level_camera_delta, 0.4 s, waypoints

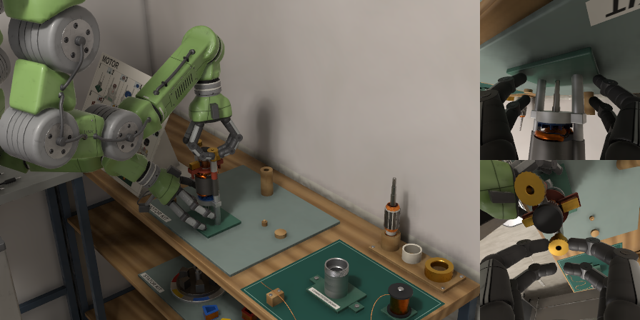R -89 724 1412, 5 99 -15, 96 0 29, 20, tips 18 -19 131, 18 17 131, -18 12 129, -18 -12 129. L -128 886 1457, 75 66 9, -13 2 99, 92, tips 19 53 146, 18 -55 147, -18 -54 147, -18 54 147. Base. Camera 927, -2 46 89, 100 5 0

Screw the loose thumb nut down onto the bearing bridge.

R500501498500513500485t500506498i500492496m500496498r500504498 L497514501504499503508t500500501i500493500m500499500r500500500 B500500500
